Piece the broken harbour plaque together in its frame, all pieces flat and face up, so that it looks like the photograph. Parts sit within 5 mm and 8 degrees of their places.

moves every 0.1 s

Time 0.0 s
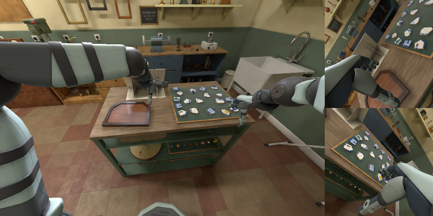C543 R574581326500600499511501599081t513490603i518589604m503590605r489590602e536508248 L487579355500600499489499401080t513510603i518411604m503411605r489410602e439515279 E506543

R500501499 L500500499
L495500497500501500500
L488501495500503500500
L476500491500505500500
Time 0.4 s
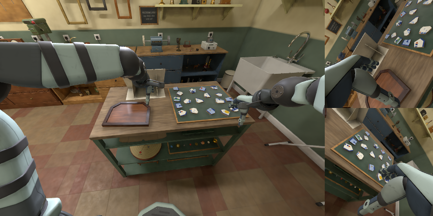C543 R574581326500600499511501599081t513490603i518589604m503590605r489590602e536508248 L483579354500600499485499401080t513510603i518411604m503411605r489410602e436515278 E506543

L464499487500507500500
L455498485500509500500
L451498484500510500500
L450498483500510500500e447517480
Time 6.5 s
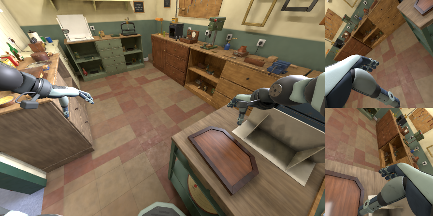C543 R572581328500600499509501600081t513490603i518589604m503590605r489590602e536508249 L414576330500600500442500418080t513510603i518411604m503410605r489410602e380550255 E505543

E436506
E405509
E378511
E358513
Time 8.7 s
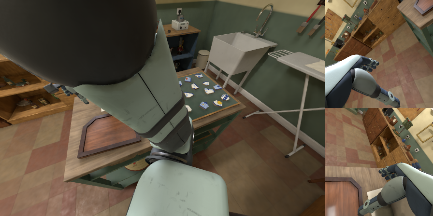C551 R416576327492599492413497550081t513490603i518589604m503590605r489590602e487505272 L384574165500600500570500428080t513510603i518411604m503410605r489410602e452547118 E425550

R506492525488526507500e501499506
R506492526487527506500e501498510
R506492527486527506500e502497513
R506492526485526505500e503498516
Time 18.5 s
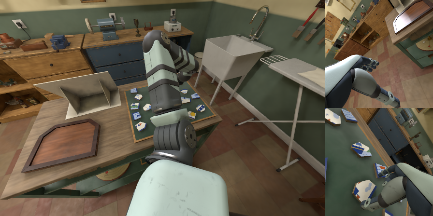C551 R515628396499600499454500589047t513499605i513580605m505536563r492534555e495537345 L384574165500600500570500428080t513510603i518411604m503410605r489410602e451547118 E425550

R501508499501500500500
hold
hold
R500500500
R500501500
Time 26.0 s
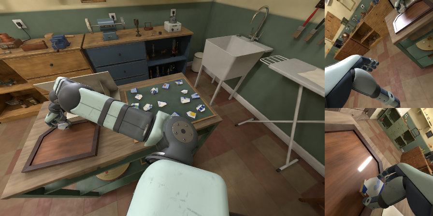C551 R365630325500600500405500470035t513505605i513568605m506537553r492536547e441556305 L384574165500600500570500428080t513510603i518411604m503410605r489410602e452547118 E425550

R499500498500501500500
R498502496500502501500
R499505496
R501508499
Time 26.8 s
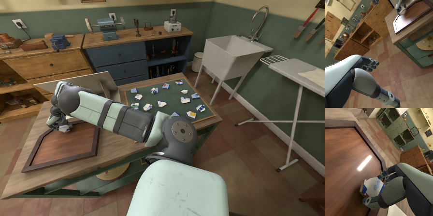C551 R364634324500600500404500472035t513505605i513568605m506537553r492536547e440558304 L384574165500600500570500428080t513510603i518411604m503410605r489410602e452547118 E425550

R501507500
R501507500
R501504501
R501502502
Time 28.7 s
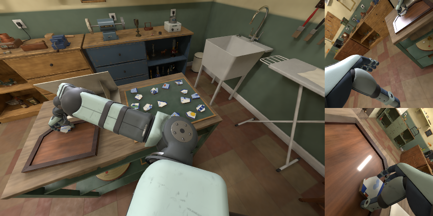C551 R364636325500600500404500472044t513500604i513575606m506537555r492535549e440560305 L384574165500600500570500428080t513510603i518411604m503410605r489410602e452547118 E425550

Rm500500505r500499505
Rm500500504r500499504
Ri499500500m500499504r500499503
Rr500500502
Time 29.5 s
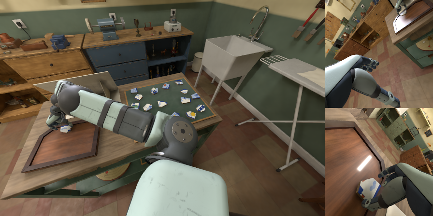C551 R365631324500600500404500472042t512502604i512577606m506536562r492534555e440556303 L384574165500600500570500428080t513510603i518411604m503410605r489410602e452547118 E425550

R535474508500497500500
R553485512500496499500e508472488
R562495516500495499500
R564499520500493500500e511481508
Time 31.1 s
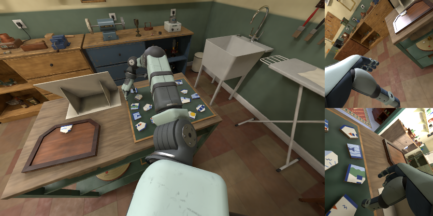C551 R450624379499600500450500413042t512502604i512577606m506536562r492534555e495554353 L384574165500600500570500428080t513510603i518411604m503410605r489410602e451547118 E425550

R524511532501488499500
R514513518500493499500
R506512507500496500500
R502507502
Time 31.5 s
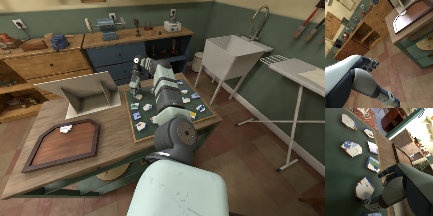C551 R457629389500600500462500408042t512502604i512577606m506536562r492534555e499566356 L384574165500600500570500428080t513510603i518411604m503410605r489410602e452547118 E425550

hold
R500501499
hold
R500502499500500499500
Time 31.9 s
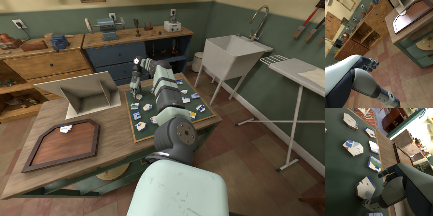C551 R457629389500600500462500407042t512502604i512577606m506536562r492534555e499566356 L384574165500600500570500428080t513510603i518411604m503410605r489410602e452547118 E425550

R500506499
R499512499500501499500
R499517499
R500516499i500501500
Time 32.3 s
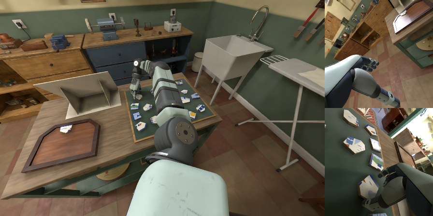C551 R457633389501600500461500408042t512502604i512577606m506536562r492534555e497568356 L384574165500600500570500428080t513510603i518411604m503410605r489410602e451547118 E425550

R501511500t500504500i500496500m500500499
R501505500t500501500i501500500m499500500
Rt500502500i500499500
R501501499t500499500
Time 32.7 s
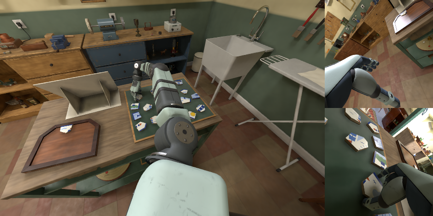C551 R457637389501600500461500408039t512504605i512575606m505536562r492534555e497569356 L384574165500600500570500428080t513510603i518411604m503410605r489410602e452547118 E425550

Rt500502500i500497500
Rt500504500i500494500
Ri500491500
Rt500504500i500496500
Rt500503500i500496500
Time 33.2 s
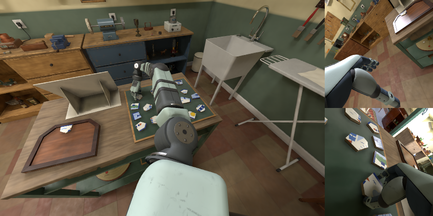C551 R457637389501600500461500408033t513507605i512569606m505536562r492534555e497569356 L384574165500600500570500428080t513510603i518411604m503410605r489410602e452547118 E425550

Rt501500500i500498500
Rt501504500i501494499m501500499r500500499
Rt500509500i501490499m501500497r500500497
Rt500511500i501489499
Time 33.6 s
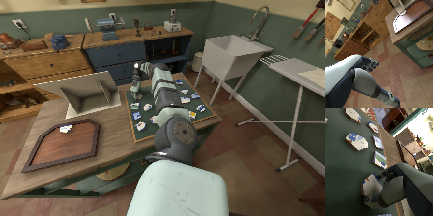C551 R457637389501600500461500408031t513508605i513566605m506536560r492534553e497569356 L384574165500600500570500428080t513510603i518411604m503410605r489410602e452547118 E425550

Rt500513499i501488499m500500497
Rm500500497r500500498
Rr500500498
Ri501488498m500500497r500500498
hold
Rm500500497r500500498
hold
R501501499
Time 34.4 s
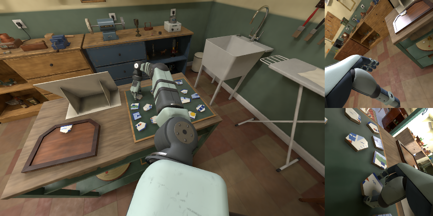C551 R457637389501600500461500408030t513508605i513566605m506536554r492534549e497569356 L384574165500600500570500428080t513510603i518411604m503410605r489410602e452547118 E425550

Rm500501499r500501499
hold
hold
R501492500t501513499m500501499r500501499
R500483499
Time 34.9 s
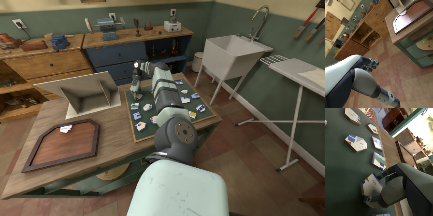C551 R457634388501600500462500408031t512508605i513566605m506538553r492535548e497568356 L384574165500600500570500428080t513510603i518411604m503410605r489410602e452547118 E425550

R495475493501506501500
R488472485501513501500
R482481478501518501500
R478491474500520501500
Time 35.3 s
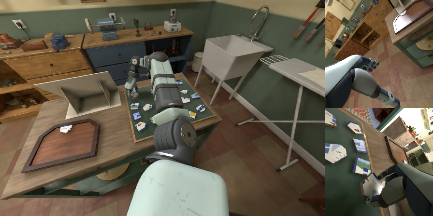C551 R450625382500600502443502418031t513508605i513566605m506538552r492536547e496556354 L384574165500600500570500428080t513510603i518411604m503410605r489410602e451547118 E425550

R477496472499523501500
R473498468500528501500
R469499465501532501500
R468499464502533502500
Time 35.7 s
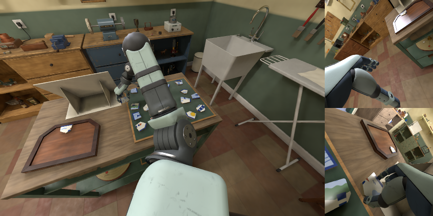C551 R439624369500600502417501444031t513508605i513566605m506538552r492536547e481537340 L384574165500600500570500428080t513510603i518411604m503410605r489410602e452547118 E425550

R467500464502533502500
R466501465501533502500
R466501465500533502500
R465501466501533503500
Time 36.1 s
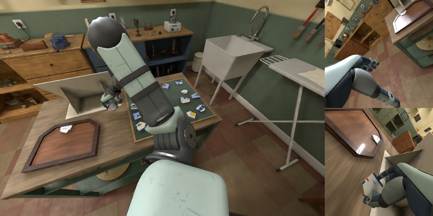C551 R422624352499600505400499498031t513508605i513566605m506538552r492536547e469525321 L384574165500600500570500428080t513510603i518411604m503410605r489410602e452547118 E425550

R464500467501533503500
R463500468500533503500
R461500469500534503500
R460501471501534503500e479508442
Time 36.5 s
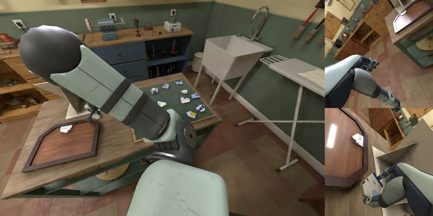C551 R405624339498600507412495546031t513508605i513566605m506538552r492536547e458523295 L384574165500600500570500428080t513510603i518411604m503410605r489410602e452547118 E425550

R458500473501533504500e485510460
R457500476500533504500e486514478
R457501480500532504500e483520490
R461504484500529504500e480527498
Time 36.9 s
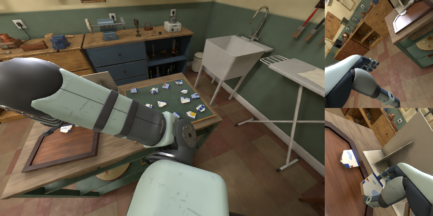C551 R386625329497600509443491582031t513508605i513566605m506538552r492536547e451529284 L384574165500600500570500428080t513510603i518411604m503410605r489410602e452547118 E425550

R468508488500524503500e479531501
R482513494500514502500e483526500
R493515498500506501500e489518499
R499509501501502501500e495509500
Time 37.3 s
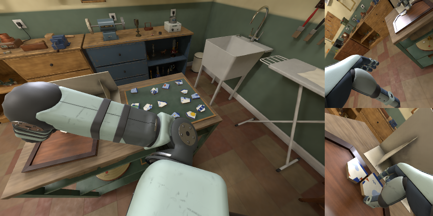C551 R379630326496599510460490591031t513508605i513566605m506538552r492536547e444540284 L384574165500600500570500428080t513510603i518411604m503410605r489410602e452547118 E425550

R501503501
hold
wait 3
R501500501
R501500502
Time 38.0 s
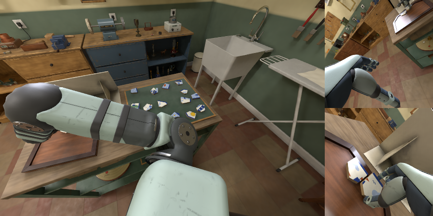C551 R379630326496599510460489591031t513508605i513566605m506538552r492536547e443540284 L384574165500600500570500428080t513510603i518411604m503410605r489410602e452547118 E425550

hold
hold
hold
R501501503499501499500
R501502505
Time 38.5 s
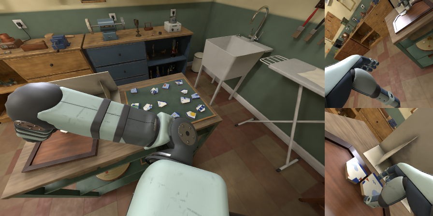C551 R379631327497599510460490591031t513508605i513566605m506538552r492536547e443541285 L384574165500600500570500428080t513510603i518411604m503410605r489410602e452547118 E425550

R501502504499501500500
R501502502
R501504500
R501506500
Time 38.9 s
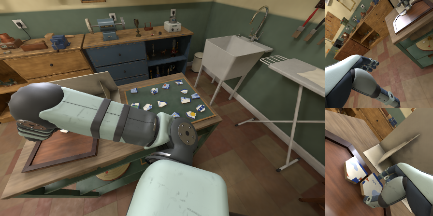C551 R379632328497600509461490592031t513508605i513566605m506538552r492536547e443541286 L384574165500600500570500428080t513510603i518411604m503410605r489410602e452547118 E425550

R501507500
R501508501
R501508501
R501506501
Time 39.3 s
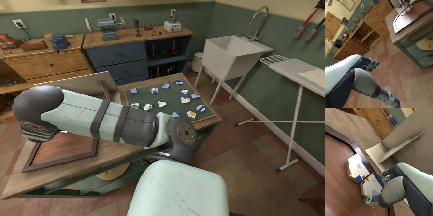C551 R379635328497600509461491592031t513508605i513566605m506538552r492536547e442543286 L384574165500600500570500428080t513510603i518411604m503410605r489410602e452547118 E425550

R500504501
R499502501
R499501501
hold
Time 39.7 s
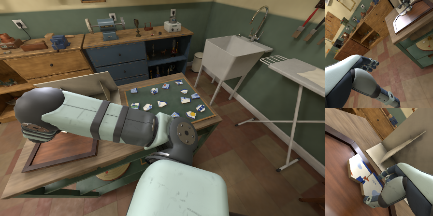C551 R378636328497600509461490592031t512508605i513566605m506538552r492536547e441545286 L384574165500600500570500428080t513510603i518411604m503410605r489410602e452547118 E425550

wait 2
Rt501506500i500495500
Rt500501500i500500501
Rt500499500i500501500
hold
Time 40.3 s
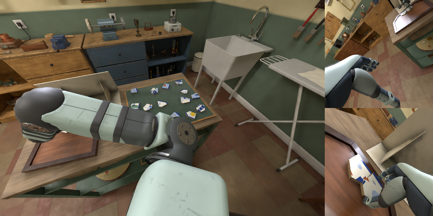C551 R378636328497600509461490592034t512506605i512567606m506538552r492536547e441545286 L384574165500600500570500428080t513510603i518411604m503410605r489410602e452547118 E425550

Rt500499500i500501499
hold
Rt500496500i500505500
Rt500496500
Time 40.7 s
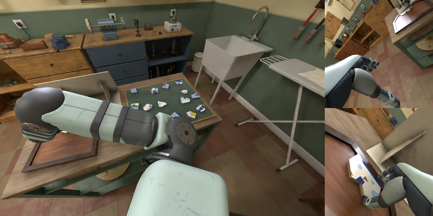C551 R378636328497600509461490592038t512504605i512570605m506538552r492536547e441545286 L384574165500600500570500428080t513510603i518411604m503410605r489410602e452547118 E425550

Rt500497500i500504500m500499502r500499502
Rt500501500i500503500m500499505r500499504
Rt500502500m500498506r500498505
Rm500499506r500499505
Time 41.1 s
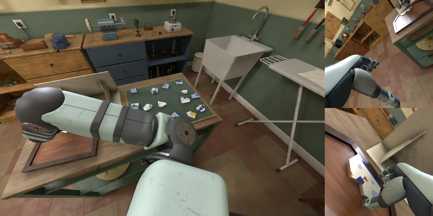C551 R378636328497600509461490592039t512503605i512573605m506537557r492534551e441545286 L384574165500600500570500428080t513510603i518411604m503410605r489410602e452547118 E425550

Rt500502500m500500505r500500504
Rt500501500r500500503
hold
R501497500m500500501
